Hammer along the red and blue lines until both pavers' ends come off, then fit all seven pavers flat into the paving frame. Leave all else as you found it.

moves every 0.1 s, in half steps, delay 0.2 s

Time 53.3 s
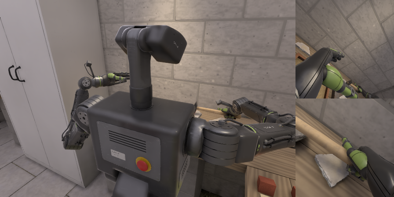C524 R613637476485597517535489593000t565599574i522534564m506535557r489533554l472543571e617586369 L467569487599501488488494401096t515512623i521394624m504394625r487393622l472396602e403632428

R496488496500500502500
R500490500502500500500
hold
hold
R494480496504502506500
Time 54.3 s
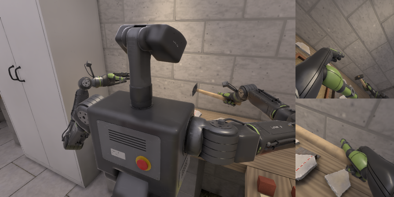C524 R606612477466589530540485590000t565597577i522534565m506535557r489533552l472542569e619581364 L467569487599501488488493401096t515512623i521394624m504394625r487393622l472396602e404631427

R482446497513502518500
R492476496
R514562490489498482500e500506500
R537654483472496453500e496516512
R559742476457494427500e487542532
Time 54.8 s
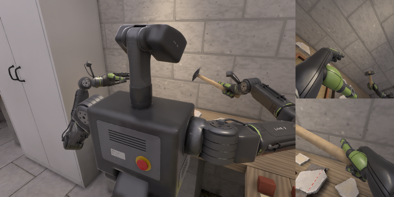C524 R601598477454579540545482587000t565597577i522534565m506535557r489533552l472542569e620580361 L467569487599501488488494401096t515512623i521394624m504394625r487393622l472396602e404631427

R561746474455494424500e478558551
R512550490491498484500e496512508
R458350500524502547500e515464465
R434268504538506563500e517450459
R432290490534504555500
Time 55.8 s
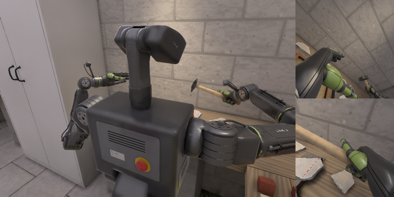C524 R603614471468589532541483589000t564597577i522534565m506535556r489533552l472542569e621582358 L467569486599500488488494401096t515512623i521394624m504394625r487393622l472396602e403632428

R458350496524502547500e515460461
R430268499536506563500
R425290483534504555500
R473454469506500510500
R523610473479496465500
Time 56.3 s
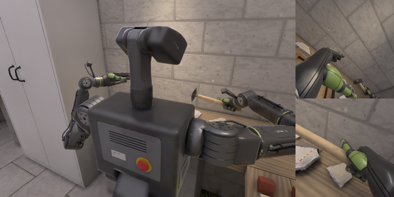C524 R602613470465587534542483589000t564597577i522534565m506535557r489533552l472542569e621581356 L467569487599501488488493401096t515512623i521394624m504394625r487393622l472396602e403632428

R557738474455494430500e491540532
R561748476455494424500e484552551
R514548493491498484500e496510510
R464362499522502541500e509468470
R462346509521504537500e507464482
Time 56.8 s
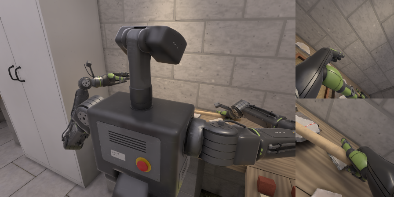C524 R607639465492598519536485592000t564600573i522533564m506535557r489533555l472543573e620586358 L467569487599501488488494401096t515512623i521394624m504394625r487393622l472396602e403632428

R478418505511502516500e504476494
Re500496502
hold
R500494498
hold
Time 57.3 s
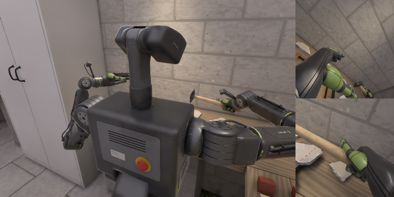C524 R601618465472591529540484590000t565597577i522534565m506535557r489533552l472542569e622581353 L467569487599501488488493401096t515512623i521394624m504394625r487393622l472396602e403632428

hold
R498494498
R498496500
hold
R500496498
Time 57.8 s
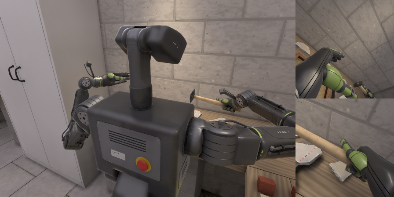C524 R601618465472591529540484590000t565597577i522534565m506535557r489533552l472542569e622581354 L467569487599501488488494401096t515512623i521394624m504394625r487393622l472396602e403632428

hold
hold
R496482500504500508500
R494466504506500512500
R492448506511500516500
R488436508513500520500
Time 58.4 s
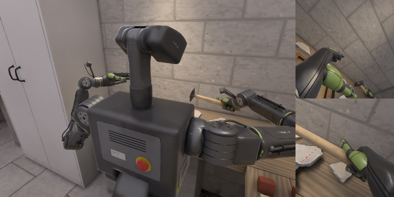C524 R600616466470590530541483590000t565597577i522534565m506535557r489533552l472542569e622581354 L467569487599501488488493401096t515512623i521394624m504394625r487393622l472396602e403632428

R486430510515500523500
R488434510513502522500
R490448506511502518500
R496478502506500508500
R518562493489498482500e500500502
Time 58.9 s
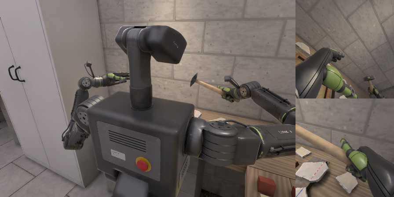C524 R597600469457581539544481588000t564597577i522534565m506535557r489533552l472542569e622579354 L467569487599501488488494401096t515512623i521394624m504394625r487393622l472396602e403632428

R539654485472496453500
R559740476457494427500
R559748474455492424500
R512550492489498484500e496510510
R460352503522504545500e511456472
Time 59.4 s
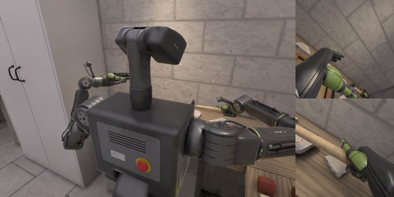C524 R607636466489598519535486593000t565598576i522533565m506534557r489533553l472542570e621584358 L467569487599501488488493401096t515512623i521394624m504394625r487393622l472396602e403632428

R449270536536508561500
R460294547534504555500
R499454522506500510500
R534614495479496463500e495514520
R561740478457494427500e487540538
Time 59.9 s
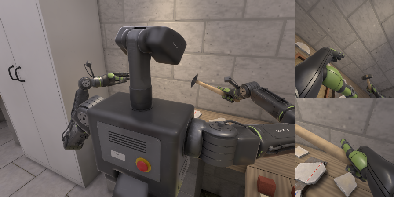C524 R600601473458582539544481588000t564597577i522534565m506534556r489533552l472542569e621580357 L467569487599500488488494401096t515512623i521394624m504394625r487393622l472396602e403632428

R563750476455494422500e480556551
R512550492491498484500e496514510
R462352501522502545500e513462468
R451272534534508561500
R462290547534506555500
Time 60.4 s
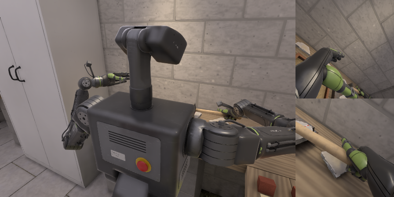C524 R609633470483596522536485592000t565597577i522534565m506535557r489533552l472542569e619586362 L467569487599501488488494401096t515512623i521394624m504394625r487393622l472396602e403632428

R499456522506500510500
R534612495479496463500
R559742476457494427500e485544539
R563750474455492422500e478550551
R512548492491498484500e496506510
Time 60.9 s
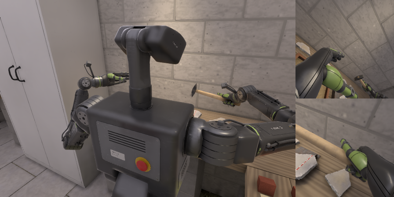C524 R607621476475593527538484591000t565597577i521534565m506534556r489533552l472542569e620581363 L467569487599501488488493401096t515512623i521394624m504394625r487393622l472396602e403632428

R464366497520504541500e515466467
R462350509521506537500
R478418505510500514500
hold
hold
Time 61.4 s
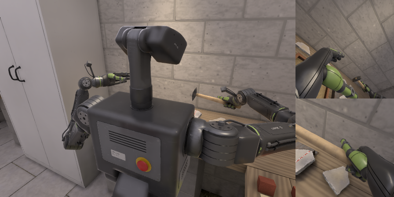C524 R607619476472591529539484590000t564597577i521534565m506534556r489533552l472542569e620582363 L467569487599501488488493401096t515512623i521394624m504394625r487393622l472396602e403632428

hold
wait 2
R500496496
hold
hold
R500496498
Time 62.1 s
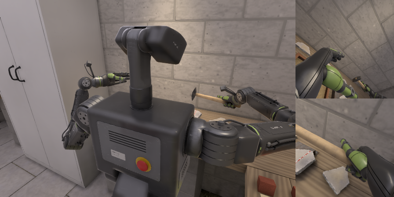C524 R607618476473592529539483591000t564597577i521534565m506534556r489533552l472542569e620581363 L467569487599501488488494401096t515512623i521394624m504394625r487393622l472396602e403632428

hold
R498488500504500506500
R496476504506500510500
R494458508509500516500
R493440514511500522500
R491430516513500526500
R489430516513500526500
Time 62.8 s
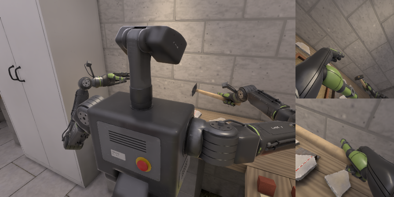C524 R606612478467589532540482590000t564597577i521534565m506534557r489533552l472542569e620581364 L467569487599501488488493401096t515512623i521394624m504394625r487393622l472396602e403632428

R491442514511502522500
R492456510509502518500
R508516502498498498500
R530604491483494469500e496512510
R551702482466492439500e491526524
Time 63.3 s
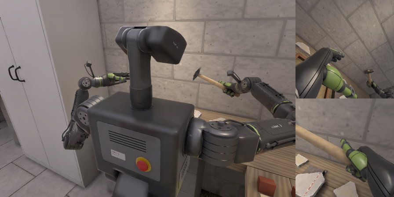C524 R603598482453579539543482588000t564597577i521534565m506534556r489533552l472542569e619579366 L467569487599501488488494401096t515512623i521394624m504394625r487393622l472396602e403632428

R569770479453490416500e474554555
R541664484470494449500e481536537
R480424499513502522500e509484484
R452304512530510557500e517460473
R451256542540510567500e508452498
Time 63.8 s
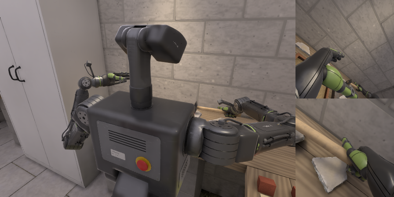C524 R615638480486597518533487594000t564599574i522534564m506535557r489533554l472542571e616586372 L467569487599501488488494401096t515512623i521394624m504394625r487393622l472396602e403631428

R479368533521504535500e497478518
R516536509492498486500e491508526
R550684490466492443500e485530531
R571776477451490416500e472552551
R543664482472494447500e481538533
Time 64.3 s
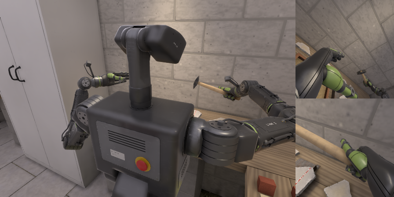C524 R610614485467589530539484591000t564597577i522534565m506535556r489533552l472542569e617580371 L467569487599501488488494401096t515512623i521394624m504394625r487393622l472396602e403631428

R480422497513500520500e511486482
R454304512528508557500e519454473
R454256544540510567500
R479366533521504535500
R516536509493496486500
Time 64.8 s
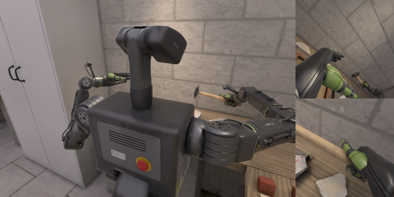C524 R611613487464588532540484590000t564597577i522534565m506535557r489533552l472542569e616582373 L467569487599501488488493401096t515512623i521394624m504394625r487393622l472396602e403632428

R550688488468492443500
R571774477453490416500e468554551
R543664482472494447500
R480422499513500520500
R460346499520506543500
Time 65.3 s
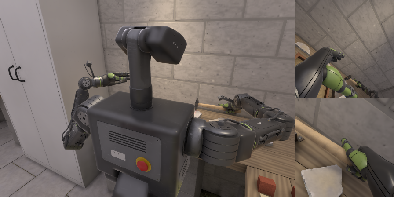C524 R620639489489598518533486593000t563600572i522534564m506535557r489533555l472542574e612586381 L467569487599501488488494401096t515512623i521394624m504394625r487393622l472396602e403632428

R472376507517504527500
R490460498
R498492498
hold
R498488498502500504500
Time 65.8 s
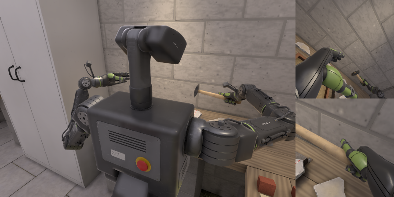C524 R614618489470591527537485592000t564597577i522534565m506535556r489533552l472542569e615583377 L467569487599501488488494401096t515512623i521394624m504394625r487393622l472396602e403632428

R496474498504502508500
R490456498508502514500e504490496
R486440499513502522500e506488492
R484432499515504525500e508486490
R482430499513504524500e506488492
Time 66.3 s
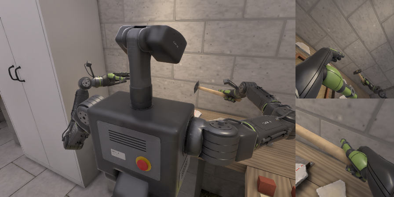C524 R612612490466589530539484591000t564597577i522534565m506535556r489533552l472542569e615581377 L467569487599501488488493401096t515512623i521394624m504394625r487393622l472396602e403632428

R484440499511502522500e502498498
R488454500509502518500
R504518496498500496500
R528606487481496467500
R549702480464494439500e487534524
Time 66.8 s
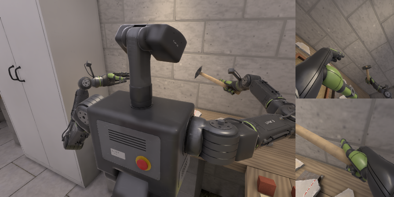C524 R608598490453579539544483588000t564597577i522534565m506535556r489533552l472542569e616579375 L467569487599501488488493401096t515512623i521394624m504394625r487393622l472396602e404631427

R567774476451492418500e470550549
R539664483472494449500
R482424499513500520500l500500496
R444306494530506557500
R426258489540506565500e530450443
